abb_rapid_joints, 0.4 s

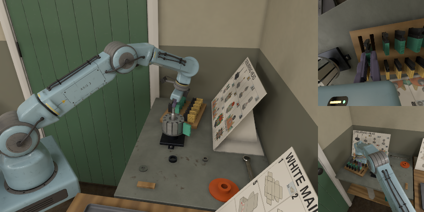R joints 3 59 0 55 -14 91 21, 708 14 83, -16 22 -96, 81 58 0, 8. Torso joints 481. Camera 63 -749 606, 52 71 -47, 81 -59 -1
MoveAbsJ [2.5,59.3,0.1,55.2,-14.2,90.5,20.9], vmax, fine, tool0;
g_MoveTo 8.1;
Set_torso [480.6];

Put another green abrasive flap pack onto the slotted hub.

MoveAbsJ [8.3,54.1,2.1,55.9,-25.5,101.2,-4.7], vmax, fine, tool0;
g_MoveTo 0.0;
